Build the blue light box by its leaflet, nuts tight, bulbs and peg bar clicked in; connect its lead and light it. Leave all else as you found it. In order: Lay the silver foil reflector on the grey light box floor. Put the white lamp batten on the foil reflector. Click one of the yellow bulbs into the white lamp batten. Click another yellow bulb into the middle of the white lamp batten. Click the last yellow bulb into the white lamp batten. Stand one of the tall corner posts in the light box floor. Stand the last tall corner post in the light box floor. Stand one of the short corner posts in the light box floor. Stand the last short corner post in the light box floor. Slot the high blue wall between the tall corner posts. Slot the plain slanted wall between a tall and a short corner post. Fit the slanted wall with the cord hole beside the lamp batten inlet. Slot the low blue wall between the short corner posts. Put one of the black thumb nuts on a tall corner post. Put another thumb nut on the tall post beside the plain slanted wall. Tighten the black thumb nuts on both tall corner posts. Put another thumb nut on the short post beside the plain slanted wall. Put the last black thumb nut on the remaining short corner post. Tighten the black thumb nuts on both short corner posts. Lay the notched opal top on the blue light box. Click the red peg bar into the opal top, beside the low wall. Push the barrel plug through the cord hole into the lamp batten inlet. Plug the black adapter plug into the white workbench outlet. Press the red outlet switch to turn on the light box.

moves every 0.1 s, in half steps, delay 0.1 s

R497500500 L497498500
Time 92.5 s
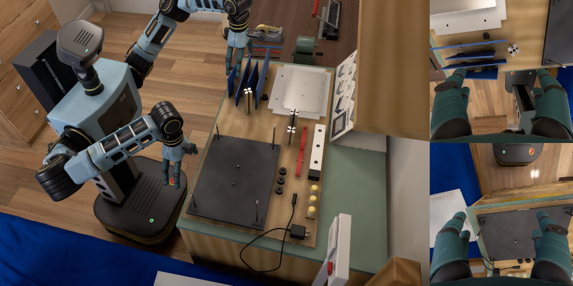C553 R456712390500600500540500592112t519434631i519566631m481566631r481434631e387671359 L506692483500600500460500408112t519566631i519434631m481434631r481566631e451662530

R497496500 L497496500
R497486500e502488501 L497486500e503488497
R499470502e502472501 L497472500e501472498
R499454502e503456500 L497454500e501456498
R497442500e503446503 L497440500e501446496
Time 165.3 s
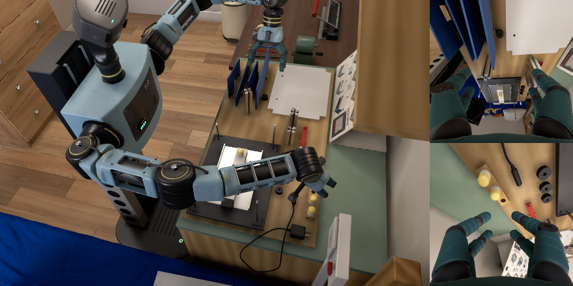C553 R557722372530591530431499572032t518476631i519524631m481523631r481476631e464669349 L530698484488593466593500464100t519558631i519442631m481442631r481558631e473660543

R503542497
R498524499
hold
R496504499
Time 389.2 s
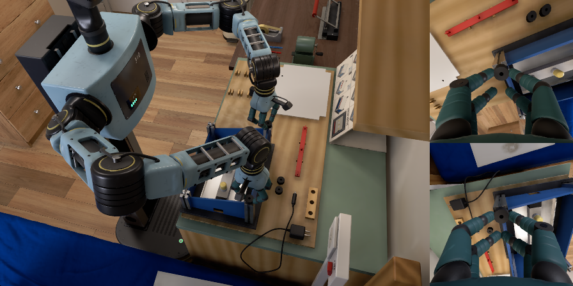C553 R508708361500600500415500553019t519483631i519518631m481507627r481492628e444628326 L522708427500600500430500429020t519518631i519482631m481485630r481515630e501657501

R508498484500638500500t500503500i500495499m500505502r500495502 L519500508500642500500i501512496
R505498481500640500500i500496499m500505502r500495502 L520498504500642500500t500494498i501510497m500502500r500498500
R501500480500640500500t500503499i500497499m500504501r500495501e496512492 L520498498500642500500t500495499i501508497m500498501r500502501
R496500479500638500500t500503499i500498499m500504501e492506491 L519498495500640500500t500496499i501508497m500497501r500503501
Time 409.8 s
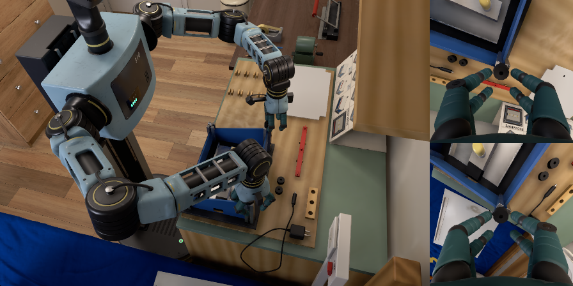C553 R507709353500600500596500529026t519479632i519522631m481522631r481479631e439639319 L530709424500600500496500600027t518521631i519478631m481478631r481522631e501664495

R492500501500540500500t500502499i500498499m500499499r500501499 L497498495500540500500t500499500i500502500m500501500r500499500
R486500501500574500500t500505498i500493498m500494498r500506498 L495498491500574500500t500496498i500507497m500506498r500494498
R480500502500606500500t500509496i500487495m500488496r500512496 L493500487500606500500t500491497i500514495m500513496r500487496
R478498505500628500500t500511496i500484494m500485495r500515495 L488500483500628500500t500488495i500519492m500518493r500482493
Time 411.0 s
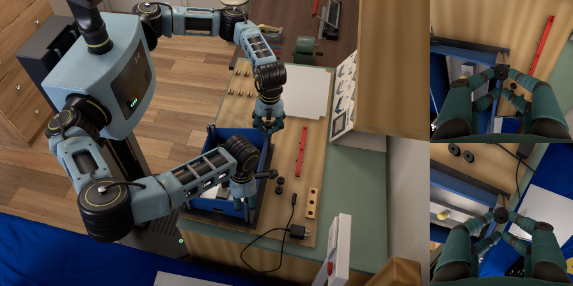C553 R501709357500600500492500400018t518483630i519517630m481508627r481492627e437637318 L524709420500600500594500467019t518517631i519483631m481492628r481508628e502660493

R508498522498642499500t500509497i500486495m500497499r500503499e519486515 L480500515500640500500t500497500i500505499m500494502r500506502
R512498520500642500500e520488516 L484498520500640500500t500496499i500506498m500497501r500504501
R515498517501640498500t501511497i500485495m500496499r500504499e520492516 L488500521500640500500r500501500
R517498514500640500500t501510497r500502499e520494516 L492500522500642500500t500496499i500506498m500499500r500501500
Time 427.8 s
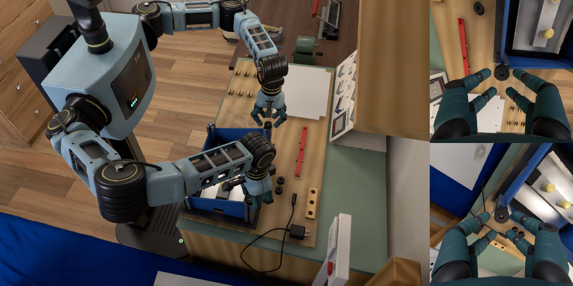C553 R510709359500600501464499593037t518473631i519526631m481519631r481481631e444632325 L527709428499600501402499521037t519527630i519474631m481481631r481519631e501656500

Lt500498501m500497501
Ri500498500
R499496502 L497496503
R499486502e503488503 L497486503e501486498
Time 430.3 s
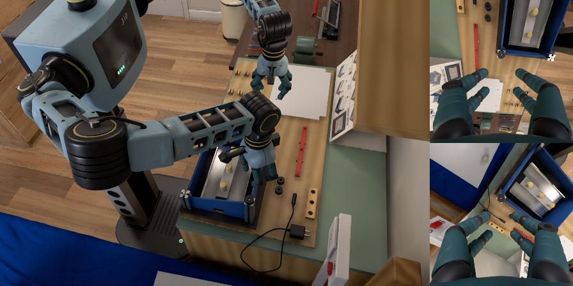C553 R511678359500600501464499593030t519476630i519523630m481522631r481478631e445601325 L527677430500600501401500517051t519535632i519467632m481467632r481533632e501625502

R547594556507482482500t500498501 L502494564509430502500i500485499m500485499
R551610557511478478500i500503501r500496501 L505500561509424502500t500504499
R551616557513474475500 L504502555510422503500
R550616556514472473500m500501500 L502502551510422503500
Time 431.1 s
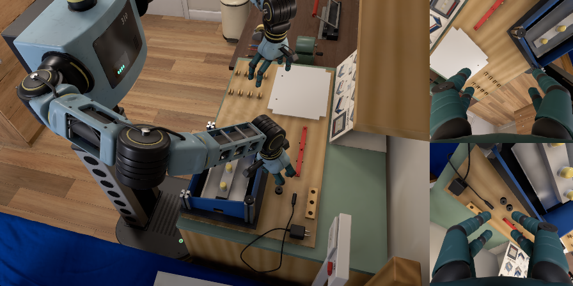C553 R527708377519597515442499582032t519476631i519524631m481524631r481475631e456621335 L528675448493599508420499440100t519558631i519442631m481442631r481558631e498624513

R531610535512480482500 L503500544506422508500
R516600521510486485500 L501500542506422508500
R504580508506492489500 L500500544505422509500
R499558502 L500500544504422508500
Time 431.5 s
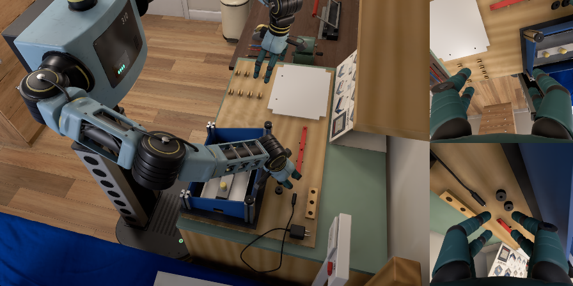C553 R534727384526593525432499574032t519476631i519524631m481525631r481475631e459636343 L529675456486599506454499411100t519558631i519442631m481442631r481558631e496625517

R498534499 L500500544502422510500
R498516499 L500500544502422510500
R497508500 L502502545500422510500
L502502545500422510500
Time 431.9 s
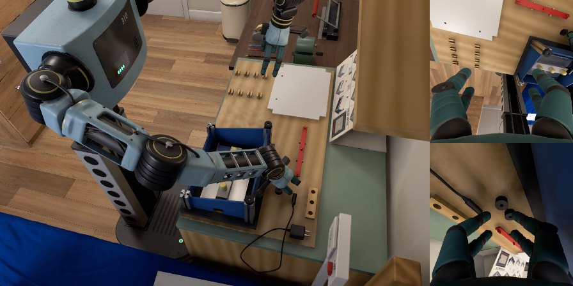C553 R534734384528592527431499573032t519476631i519524631m481525631r481475631e458642346 L529676463479598500498499400100t519558631i519442631m481442631r481558631e493625523

L500500547497422510500
L499500548497422510500
L500500551495424509500
L501500552495424509500
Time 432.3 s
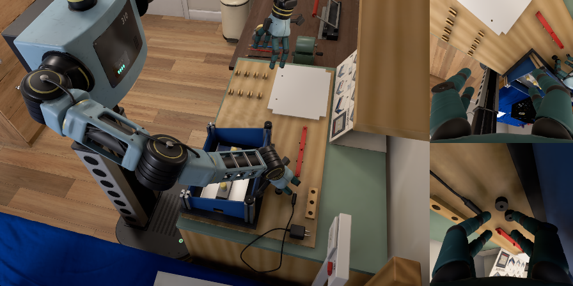C553 R534735385528592527431500573032t519476631i519524631m481525631r481475631e458643346 L529676471476596488542499409100t519558631i519442631m481442631r481558631e488626531

L500502557495424506500
L500504557495424506500
L500514551493432505500
L498526540493442505500
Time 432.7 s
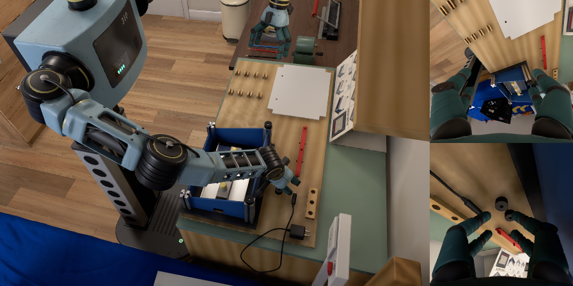C553 R534735385528592527431500573032t519476631i519524631m481525631r481475631e458643346 L530677481481594473580499440100t519558631i519442631m481442631r481558631e477625542

L498538524496460502500
L497540510499478502500
L497530503
hold
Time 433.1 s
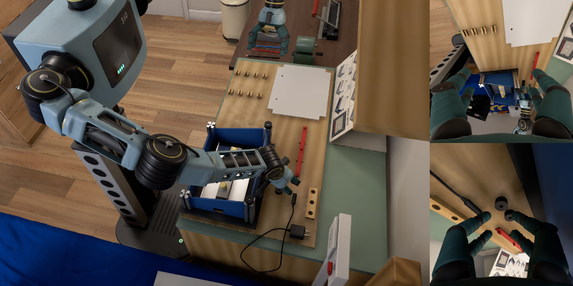C553 R534735385528592527431500573032t519476631i519524631m481525631r481475631e458643346 L530682485486593467591500459100t519558631i519442631m481442631r481558631e474625544

hold
hold
hold
hold
hold
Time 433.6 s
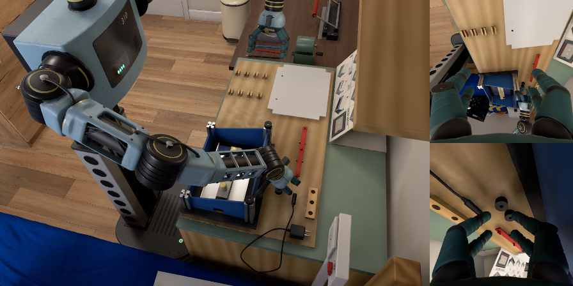C553 R534735385528592527431500573032t519476631i519524631m481525631r481475631e458643346 L530684485486593467591500459100t519558631i519442631m481442631r481558631e474625544

R497498497 L497498497
L497498495
hold
R497498497
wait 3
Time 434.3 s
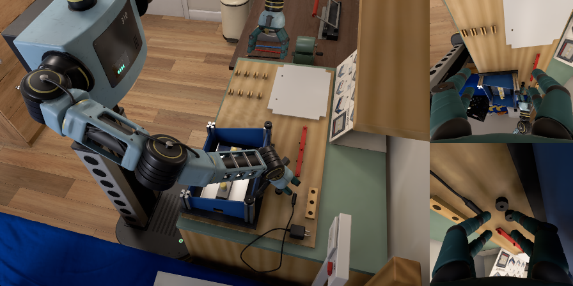C553 R534735384528592527431500573032t519476631i519524631m481525631r481475631e458643346 L530684484486593467591500459100t519558631i519442631m481442631r481558631e474625544

R496514499
R494528501
R494536501
R494532501
R496520499
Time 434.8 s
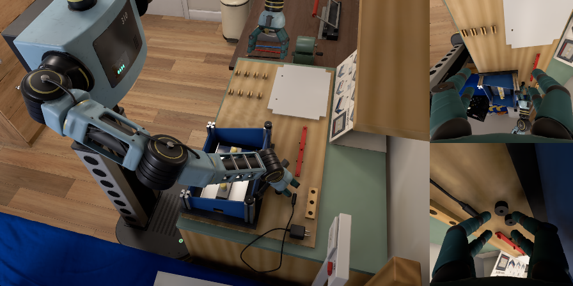C553 R534739384528592527431500573032t519476631i519524631m481525631r481475631e458646349 L530684484486593467591500459100t519558631i519442631m481442631r481558631e474625544

hold
hold
hold
Rt500505500i500495500m500494500r500505500
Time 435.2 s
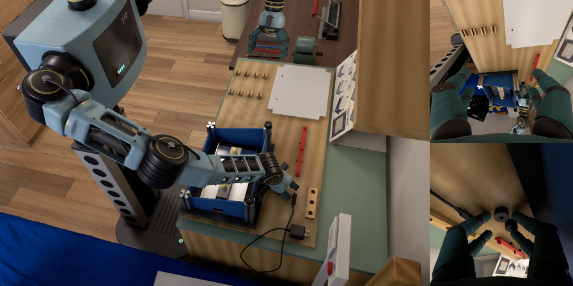C553 R534741384528592527431500573032t519476631i519524631m481525631r481475631e457647350 L530684484486593467591500459100t519558631i519442631m481442631r481558631e474625544

hold
Rt500505500i500495500m500494500r500505500
Rt500505500i500495500m500494500r500505500
Rt500505500i500495500m500494500r500505500
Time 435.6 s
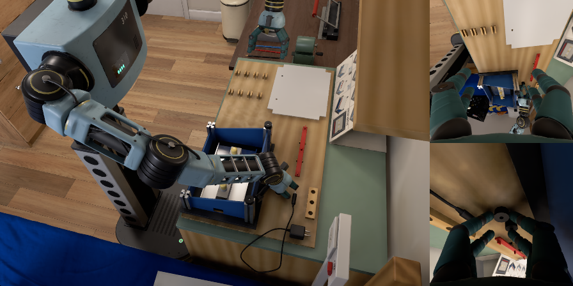C553 R534741384528592527431500573022t519481631i519520631m481519631r481480631e457647350 L530684484486593467591500459100t519558631i519442631m481442631r481558631e474625544

Rt500501500i500499500m500494500r500505500
Rm500494500r500505500
R497500500m500494500r500505500
Rm500494500r500505500
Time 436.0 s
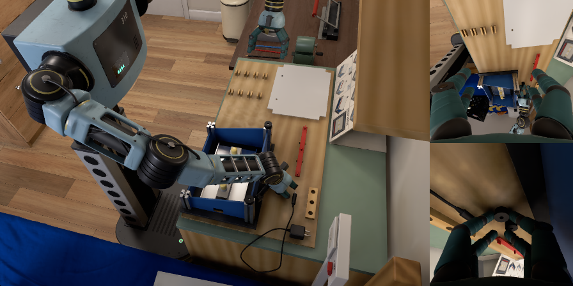C553 R534741384528592527431500573021t519482631i519519632m481511631r481487631e457647350 L530684484486593467591500459100t519558631i519442631m481442631r481558631e474625544

Rm500494500r500505500
Rm500495500r500505500
Rr500505500
Rt500504499i500494498m500495498r500504498
Rt500510497i500485495m500487493r500513494
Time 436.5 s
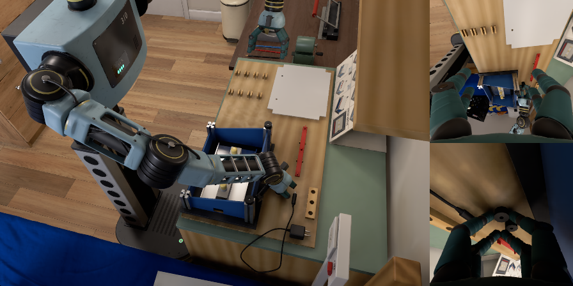C553 R534741384528592527431500573021t519482631i519519631m481506632r481492632e458647350 L530684484486593467591500459100t519558631i519442631m481442631r481558631e474625544

Rt500516494i500477490m500479487r500520488
Rt500517493i500475489m500477486r500522487
Rt500511495i500483493m500484491r500515492
Rt500507498i500489496m500490495r500509496
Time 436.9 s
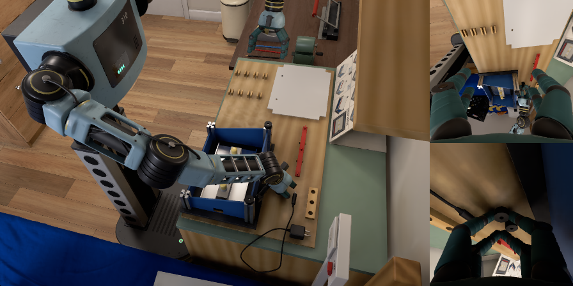C553 R534741384528592527431500573017t519484631i519517631m481504631r481494630e458647350 L530684484486593467591500459100t519558631i519442631m481442631r481558631e474625544

hold
Rt500507498
hold
hold
R497466500
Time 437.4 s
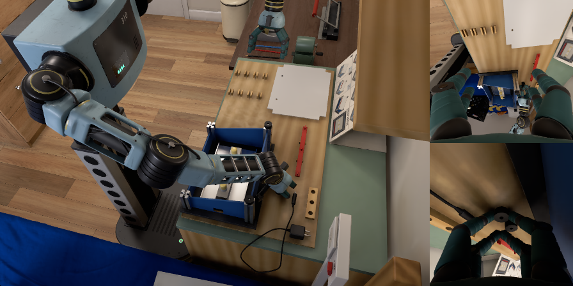C553 R534741384528592527431500573018t519483631i519518631m481504631r481493631e458647350 L530684484486593467591500459100t519558631i519442631m481442631r481558631e474625544

R496432499
R497394497e505420447
R494374501t500509497i500486495m500488494r500512494
R488362508t500511496i500484494m500485492r500514493
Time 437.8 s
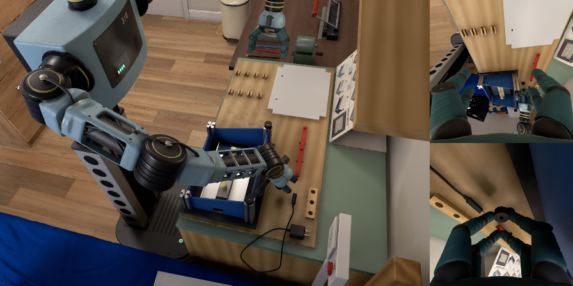C553 R534730385529592527432500573018t519483631i519518631m481504631r481493631e458641345 L530684484486593467591500459100t519558631i519442631m481442631r481558631e474625544

R478362521500498500500t500512495i500481492m500483490r500517491
R457382543t500514495i500479491m500481489r500519490
R437406568t500515494i500477489m500479487r500521488
R418442588i500475489m500478487
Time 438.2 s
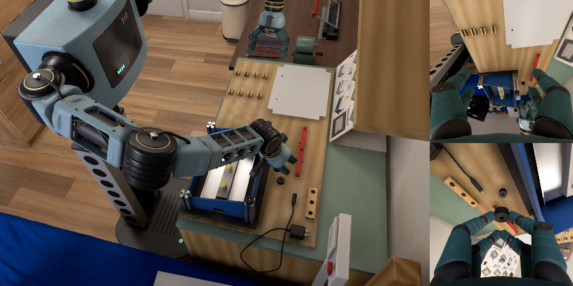C553 R530709389529592527431501573017t519484631i519517631m481504630r481493631e457625337 L530684484486593467591500459100t519558631i519442631m481442631r481558631e474625544

R409468599
R404488605e517466527
R402496608 Le504494498
R402498608502500501500
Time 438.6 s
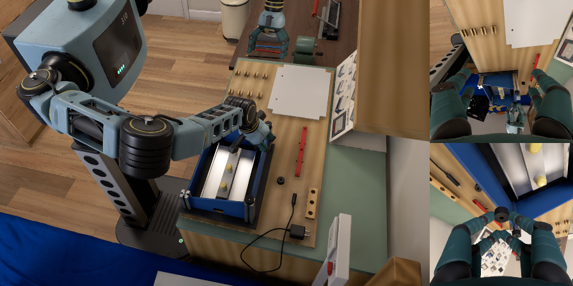C553 R516704405529592526431501573017t519484630i519517631m481504630r481493630e458617337 L530684484486593467591500459100t519558631i519442631m481442631r481558631e474625544

R402500608
R402500608
R402500608t500510496i500483493m500485492r500515492
R403500607t500506498i500489496m500491495r500509495e530516568
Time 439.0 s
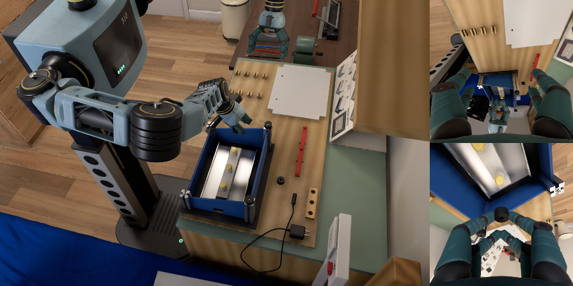C553 R500704423529592526431501573017t519484630i519517631m481504630r481493630e462615344 L530684484486593467591500459100t519558631i519442631m481442631r481558631e474624544

R407502602
R422514586
R437526568r500510496e514550553
R462536541e504558529
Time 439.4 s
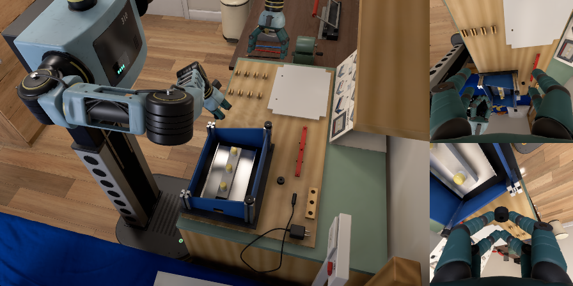C553 R486705440529592526431501573018t519483631i519518631m481504630r481493630e467619356 L530684485486593467591500459100t519558631i519442631m481442631r481558631e474624544

R480538518e498554512
R492528504
R496516499
R497506497
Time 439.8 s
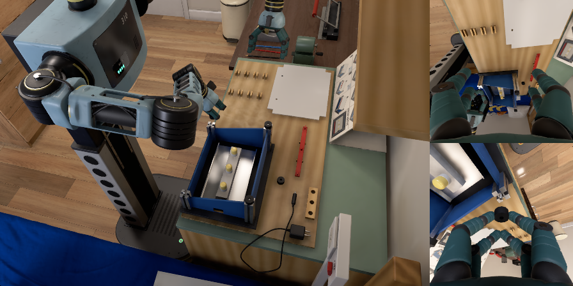C553 R483711443529592527431500573018t519483631i519518631m481504630r481493631e467628359 L530684484486593467591500459100t519558631i519442631m481442631r481558631e474624544

hold
hold
hold
hold
R489504491e494516488
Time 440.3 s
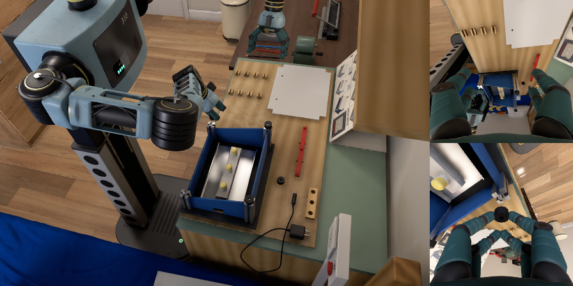C553 R483711443529592527431500573018t519483631i519518631m481504630r481493631e467628359 L530684484486593467591500459100t519558631i519442631m481442631r481558631e474624544

R481508485e489530478
R480512484e488532477
R484514487
R491510492
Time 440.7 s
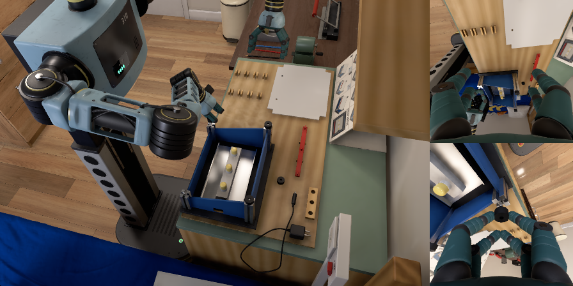C553 R481713441529592527431500573018t519483631i519518631m481504630r481493631e466632357 L530684484486593467591500459100t519558631i519442631m481442631r481558631e474625544

hold
R497502497
hold
hold
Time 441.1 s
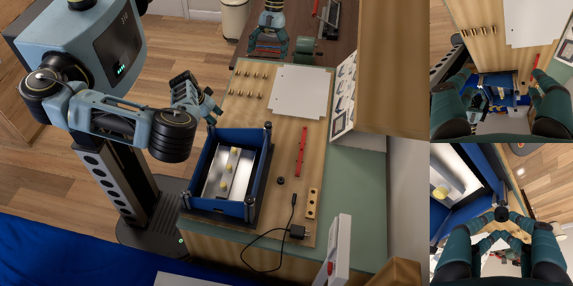C553 R480714441529592527431500573018t519483631i519518631m481504630r481493631e465633356 L530684484486593467591500459100t519558631i519442631m481442631r481558631e474624544

hold
R498502499
R498504499
R498508499
R497510497
R496510499
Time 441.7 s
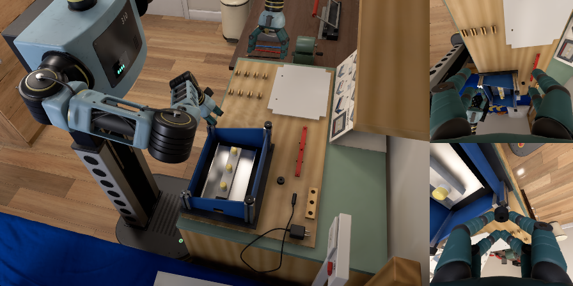C553 R480715441529592527431500573018t519483631i519518631m481504630r481493631e465634356 L530684484486593467591500459100t519558631i519442631m481442631r481558631e474624544

R496510499
R497508500
hold
R496502499t500508498i500487496m500489495r500511495
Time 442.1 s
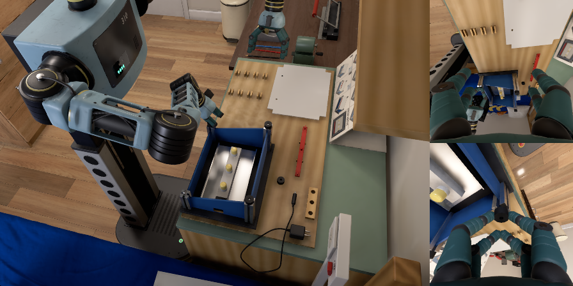C553 R480717441529592527431500573018t519483631i519517631m481504630r481493631e465635356 L530684484486593467591500459100t519558631i519442631m481442631r481558631e474624544

R496498499t500510496i500485494m500487493r500513493
Ri500484494m500486493r500514493
Rt500511496
Rr500514493
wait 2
Rt500507498i500489496m500490495r500510496
Rt500502500i500497499m500497499r500503499
Rt500499500i500501500m500501500r500499500
Rt500497500i500504500m500503500r500497500
Rt500495500i500505500m500506500r500494500
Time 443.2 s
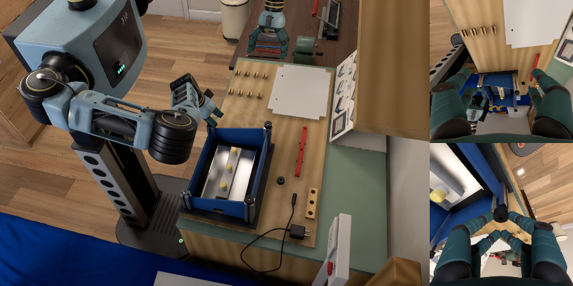C553 R480717441529592527431500573021t519481631i519518631m481506631r481491631e465635356 L530684484486593467591500459100t519558631i519442631m481442631r481558631e474624544

Rt500490500i500509500m500518500r500485500
R498500499t500493500i500505500m500517500r500486500
Rt500499500m500513500
Rr500495500
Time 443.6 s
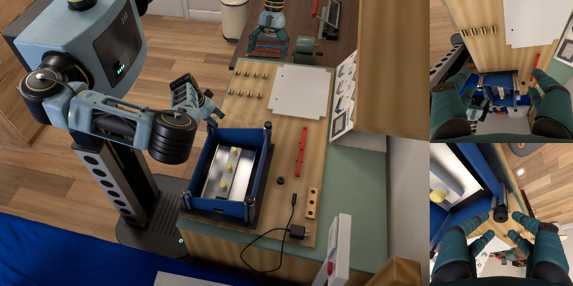C553 R480717441529592527431500573036t519473631i519525631m481522631r481477631e465635356 L530684484486593467591500459100t519558631i519442631m481442631r481558631e474624544

hold
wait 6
R497468497t500501500i500499500
R502438494
R521420478
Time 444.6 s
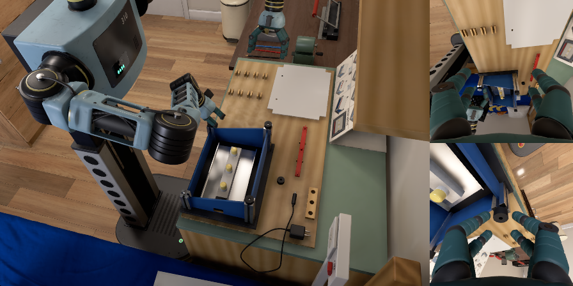C553 R480716441529592527431500573034t519475631i519525631m481525631r481475631e465635356 L530684484486593467591500459100t519558631i519442631m481442631r481558631e474624544

R547424458e494442457
R573448436e488444449
R590470421
R600488412
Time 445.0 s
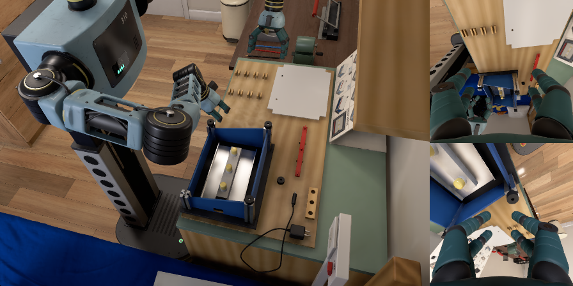C553 R486704436529592527431500573032t519476631i519524631m481525631r481475631e464626349 L530684484486593467591500459100t519558631i519442631m481442631r481558631e474624544

R605496410
R606498408
R604498407e484488472
R604498407e488496480
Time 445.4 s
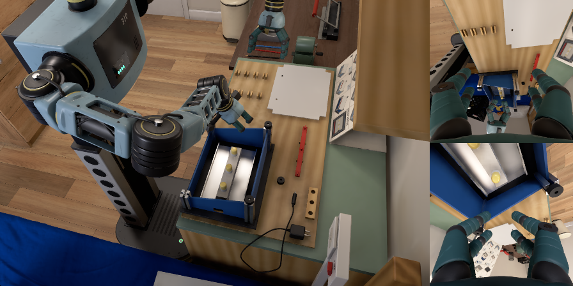C553 R506703419528592527431500572032t519476631i519524631m481525631r481475631e459622340 L530684484486593467591500459100t519558631i519442631m481442631r481558631e474625544

R604498407e495502491
R603504409
R600514412
R590542418
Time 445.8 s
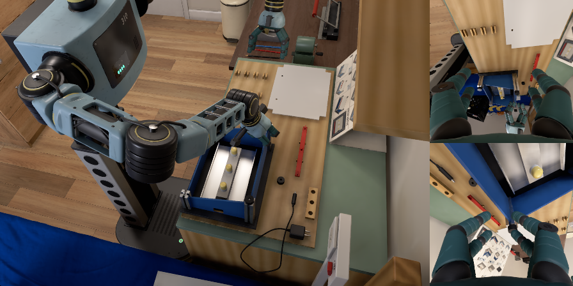C553 R521703406528592527431500572032t519476631i519524631m481525631r481475631e458623338 L530684484486593467591500459100t519558631i519442631m481442631r481558631e474625544

R573572433
R548602454
R526618475
R509616489
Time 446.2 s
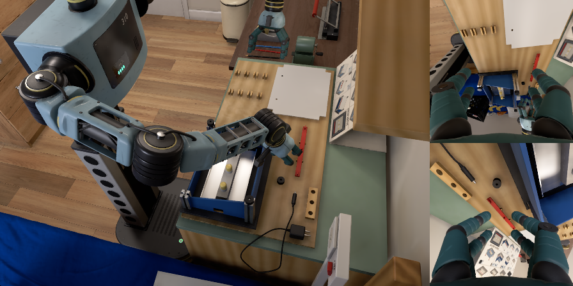C553 R536715394528592528431499572032t519476631i519524631m481525631r481475631e460635344 L530684484486593467591500459100t519558631i519442631m481442631r481558631e474625544

R498604496
R494580501
R493558502
R494536501
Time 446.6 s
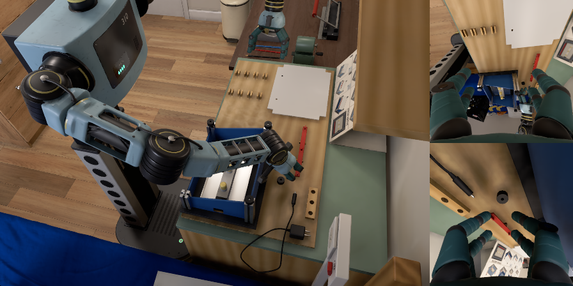C553 R537730393528592528431499573032t519476631i519524631m481525631r481475631e460643349 L530684484486593467591500459100t519558631i519442631m481442631r481558631e474625544

hold
hold
R496502502
hold
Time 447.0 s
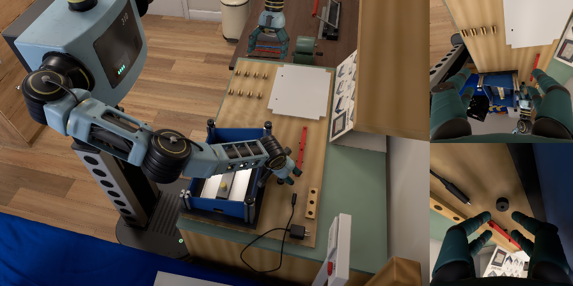C553 R537735393529592527431500573032t519476631i519524631m481525631r481475631e459646352 L530684484486593467591500459100t519558631i519442631m481442631r481558631e474625544

R496500499
hold
hold
hold
R496514502499500502500
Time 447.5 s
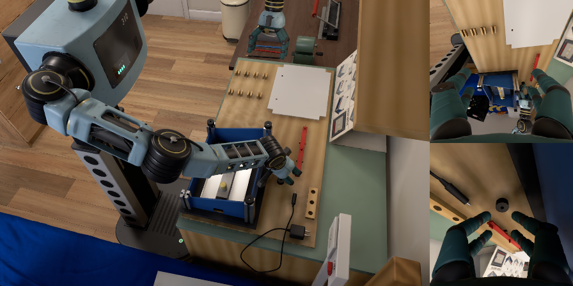C553 R537735393529592527431500573032t519476631i519524631m481525631r481475631e459646352 L530684484486593467591500459100t519558631i519442631m481442631r481558631e474625544

R496528502
R496536502
R497530500
R497520500
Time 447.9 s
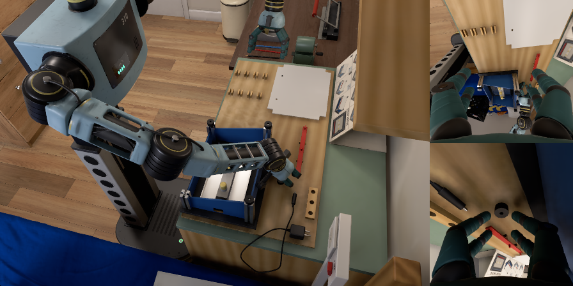C553 R536740393528592527431500573032t519476631i519524631m481525631r481475631e459648355 L530684484486593467591500459100t519558631i519442631m481442631r481558631e474625544

hold
R496502499
hold
hold
